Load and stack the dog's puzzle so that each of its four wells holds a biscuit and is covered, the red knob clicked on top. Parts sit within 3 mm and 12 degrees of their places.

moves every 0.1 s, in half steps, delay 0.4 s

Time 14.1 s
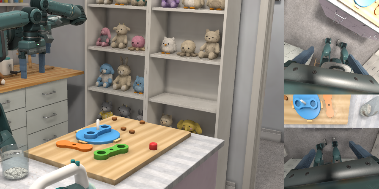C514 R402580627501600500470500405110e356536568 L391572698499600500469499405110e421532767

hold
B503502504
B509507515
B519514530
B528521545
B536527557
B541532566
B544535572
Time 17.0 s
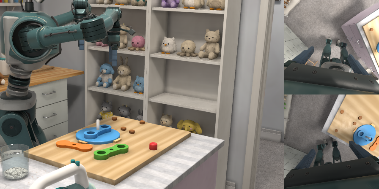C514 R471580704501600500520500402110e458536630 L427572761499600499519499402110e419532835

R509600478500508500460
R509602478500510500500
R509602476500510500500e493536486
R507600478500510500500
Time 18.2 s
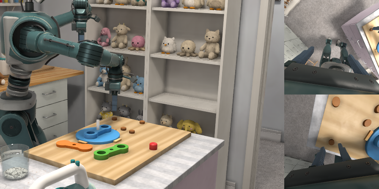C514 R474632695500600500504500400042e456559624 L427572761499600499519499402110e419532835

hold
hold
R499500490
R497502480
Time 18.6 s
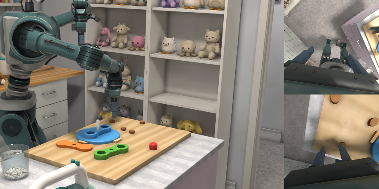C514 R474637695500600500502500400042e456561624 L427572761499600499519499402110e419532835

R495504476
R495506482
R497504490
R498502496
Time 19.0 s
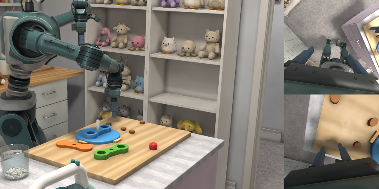C514 R474637694500600500502500400042e456561624 L427572761499600499519499402110e419532835

hold
hold
hold
R498492492500502500500
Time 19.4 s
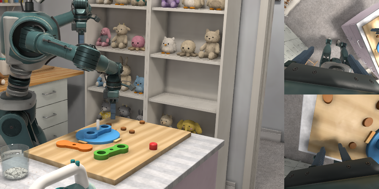C514 R473638690500600500502500400042e453561621 L427572761499600499519499402110e419532835

R497484478500506500500
R492478458500512500500
R487480441500516500500
R487496435500518500500
R489514439500516500500
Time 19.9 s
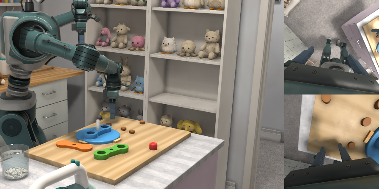C514 R473637689500600500501500400042e453561620 L427572761499600499519499402110e419532835

R490522457500512502500
R495520478500508502500
R498512492498504500500
R500506498
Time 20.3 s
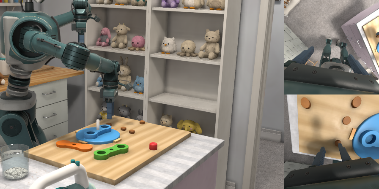C514 R471635677500600500490500401042e445559611 L427572761499600499519499402110e419532835

hold
hold
hold
R500506502
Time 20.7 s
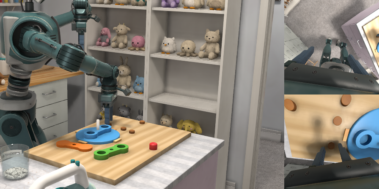C514 R470638672500600500485500401042e441559607 L427572761499600499519499402110e419532835

R502512502500500500490
R502514500
R500512500
hold
hold
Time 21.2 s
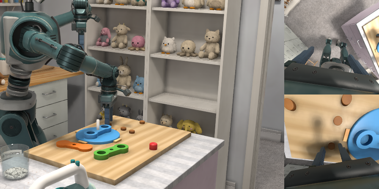C514 R470639673500600500485500401042e441560607 L427572761499600499519499402110e419532835

hold
R500500500500500500488
hold
hold
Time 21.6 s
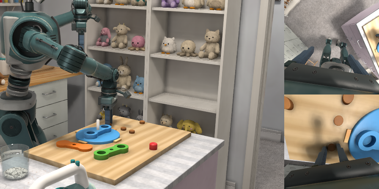C514 R470641673500600500485500401032e442561608 L427572761499600499519499402110e419532835

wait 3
R500488500500502500500
R500472496500506500500
R499452482500514500500
R498442462500522500500
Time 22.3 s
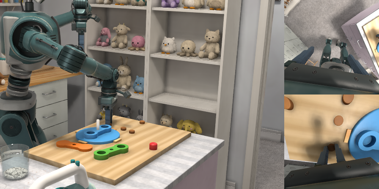C514 R470641673500600500485500401022e442561608 L427572761499600499519499402110e419532835

R495450436500528500500
R492468417500530500500
R492488415500528500500
R494500426500524500500
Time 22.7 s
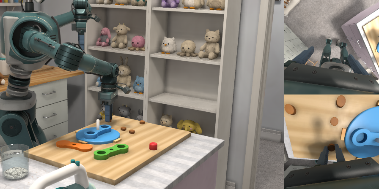C514 R470634670500600500478500402022e440559606 L427572761499600499519499402110e419532835

R497510448500518500500
R498512470500512500500
R499510488
R500504496
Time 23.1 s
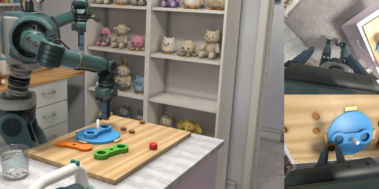C514 R469628654500600500459500409022e426555597 L427572761499600499519499402110e419532835

hold
hold
hold
R500506500
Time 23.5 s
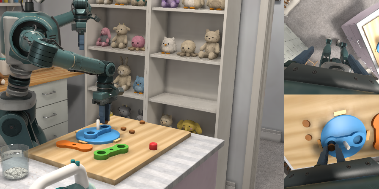C514 R468630648500600500452500412022e420554594 L427572761499600499519499402110e419532835

R500514500
R500520500
R500520500
R500516500
R500510500500500500510
hold
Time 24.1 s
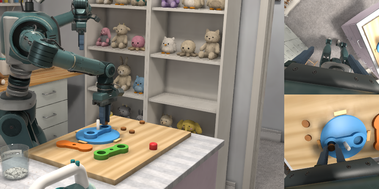C514 R468631648500600500452500412022e420554594 L427572761499600499519499402110e419532835

hold
hold
hold
hold
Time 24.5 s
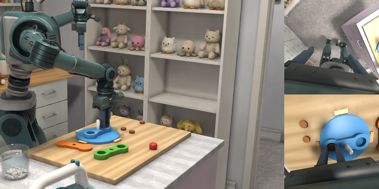C514 R468635648500600500452500412025e421555594 L427572761499600499519499402110e419532835

R504488504500502500500
R511478511500506500510
R530476532500512500500e541492518
R551484551500520500500e566496534
R567494564500526500500e582508548
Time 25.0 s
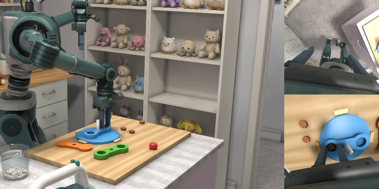C514 R468635648500600500452500412032e421555594 L427572761499600499519499402110e419532835

R572504570500528500500e583514556
R572508572500528500500e583512564
R572512574500528500500
R572516572500528498500
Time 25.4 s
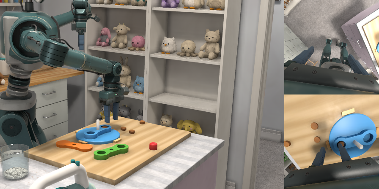C514 R476630656500600500443500418042e428554598 L427572761499600499519499402110e419532835

R570518570500528498500
R565518564500526498500
R557518555500522498500
R540518538500516500500
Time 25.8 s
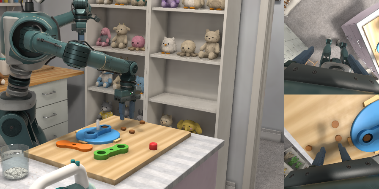C514 R491632671499600500427500432042e446557611 L427572761499600499519499402110e419532835

R523516523500510500500
R511508511
hold
R500500500
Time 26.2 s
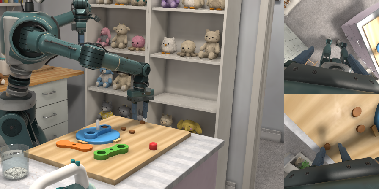C514 R504636684500600500416500446042e457561626 L427572761499600499519499402110e419532835

hold
hold
hold
R500506498
R500512498500500500490
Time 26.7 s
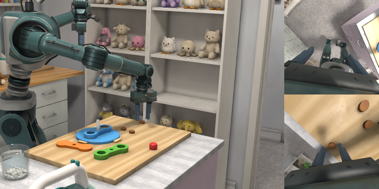C514 R506638686500600500415500448042e459562631 L427572761499600499519499402110e419532835

R498516498
R498514500
R500508500
hold
hold
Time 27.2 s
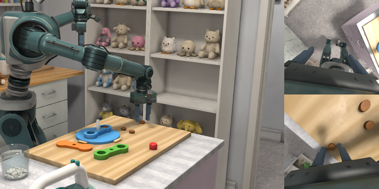C514 R506640685500600500415500448037e459563631 L427572761499600499519499402110e419532835

R500500500500500500488
hold
hold
hold
hold
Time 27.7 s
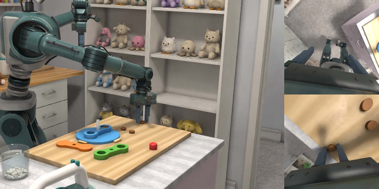C514 R506641685500600500415500448032e459564631 L427572761499600499519499402110e419532835

R500500500500500500497
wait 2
R500482500500502500500
R498458498500506500500
R494426494500516500500
R487406485500524500500
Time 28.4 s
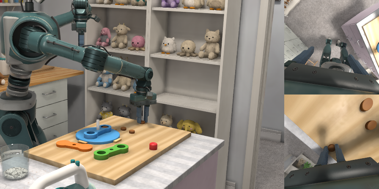C514 R506641685500600500415500448022e459564631 L427572761499600499519499402110e419532835

R474402469500528500500e475450451
R459410452500528500500
R443428435500528500500
R434446422500528502500
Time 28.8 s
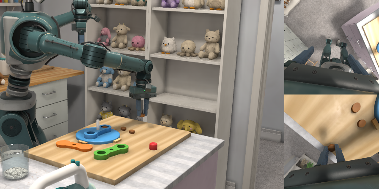C514 R505630685500600500411500455022e459560629 L427572761499600499519499402110e419532835

R426466414500528502500
R425480412500528502500
R423494412500530502500
R423504412500530502500
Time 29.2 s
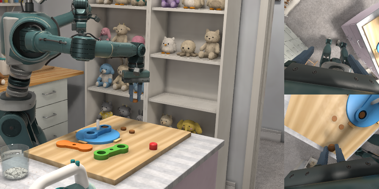C514 R496613673501600500403501474022e451551616 L427572761499600499519499402110e418532835

R423516412500528500500
R425524412500528500500
R428538416500528502500
R434550422498528502500
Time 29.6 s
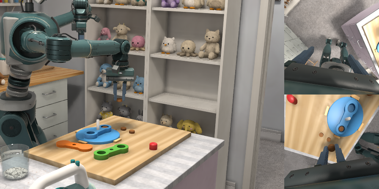C514 R480609655500600500400500495022e432551600 L427572761499600499519499402110e418532835

R445564435498526502500
R457570450500524500500
R474560471500518500500
R489542487500512500500
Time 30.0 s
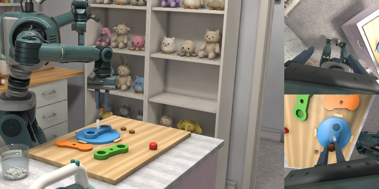C514 R464615637500600501401500515022e408552590 L427572761499600499519499402110e418532835

R498522498500506500500
hold
hold
R500500500
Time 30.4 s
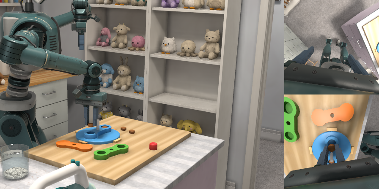C514 R457628628500600500405500530022e396551589 L427572761499600499519499402110e418532835

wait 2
R500506500
R498514500
R498518500
R500518500
R502514500
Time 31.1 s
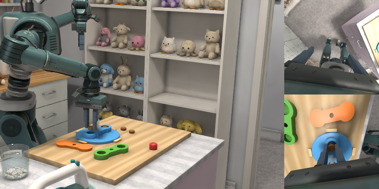C514 R457630628500600500405500532022e397551589 L427572761499600499519499402110e419532835

R500510500498500500510
hold
hold
hold
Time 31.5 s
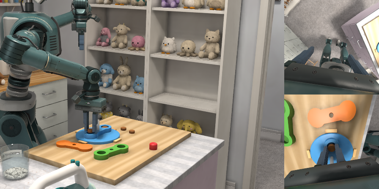C514 R456633628500600500405500532022e398551589 L427572761499600499519499402110e419532835

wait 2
R504486496502502500500
R509474488502506500500
R524470465500514500500
R541474440498522500526
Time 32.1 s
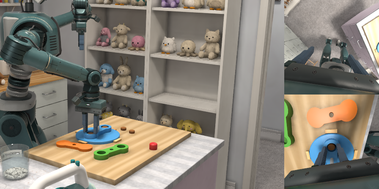C514 R456635628500600500405500532032e399551589 L427572761499600499519499402110e419532835

R554484423500528500500
R556496417500530500500
R559506415500530500500
R556512417498530500500
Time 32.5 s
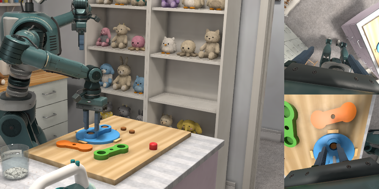C514 R459631625500600500407500537032e397551589 L427572761499600499519499402110e418532835

R552522425498526500500
R543528438498524500500
R526530459498518498500
R513526479500510498500
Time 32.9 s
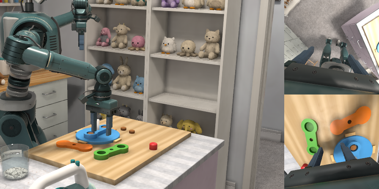C514 R470629608500600501417499555058e401551589 L427572761499600499519499402110e418532835

R504516492500504500500
hold
hold
hold
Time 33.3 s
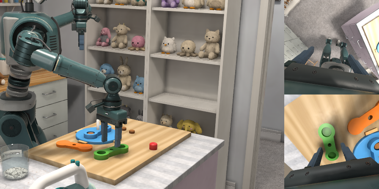C514 R479634595500600500428500569058e409553590 L427572761499600499519499402110e418532835

hold
R498510500
R498520500500502500488
R500524502
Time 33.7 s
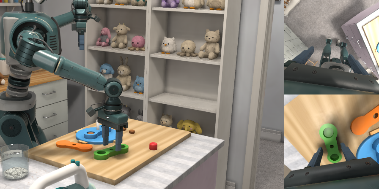C514 R480636594500600500429500570058e410553591 L427572761499600499519499402110e418532835

R502518502
R500510500
hold
hold
R500500500500500500486
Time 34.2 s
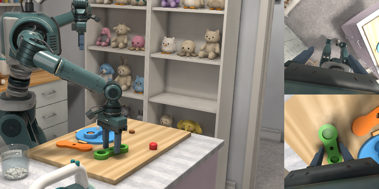C514 R479639594500600500429500571046e411554591 L427572761499600499519499402110e418532835

hold
hold
hold
hold
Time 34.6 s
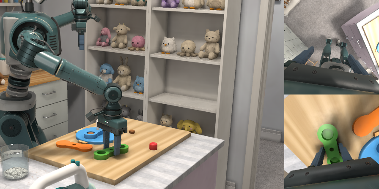C514 R479641594500600500429500571046e411554591 L427572761499600499519499402110e419532835

R500500500500500500494
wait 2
R498488504
R495472512500498500500
R488456531500494498500
R479446553500490500500
R472446569500488500500
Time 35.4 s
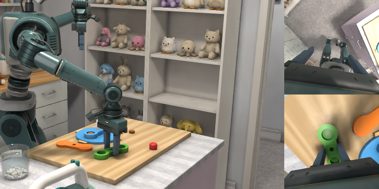C514 R479641594499600500429499571037e411554591 L427572761499600499519499402110e419532835

R470450579500486502500
R467454584500486502500
R467458586502486500500
R465464588502486500500
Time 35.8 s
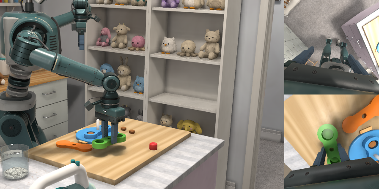C514 R476631602500600500426500567037e407552590 L427572761499600499519499402110e419532835

R463468588502488502500
R468478582500488502500
R472492571500490500500
R481506549502492500500
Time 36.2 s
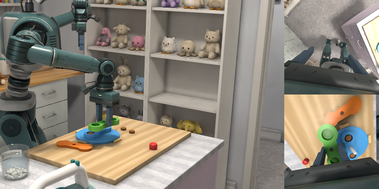C514 R469622620501600500419501559037e402551589 L427572761499600499519499402110e419532835

R489514527
R495512510
R498504502500498500500
R500500500
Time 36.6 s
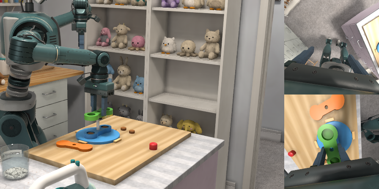C514 R463618636500600500415501553037e404551590 L427572761499600499519499402110e418532835

hold
hold
R504504500500498500500
R504510502500496500500
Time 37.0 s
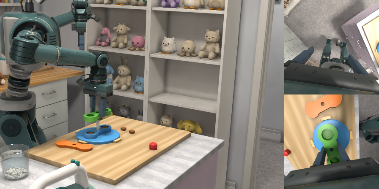C514 R462620638500600500414500551037e406551590 L427572761499600499519499402110e418532835

R502516502
R500518500
R500524498
R500528500
R500532500
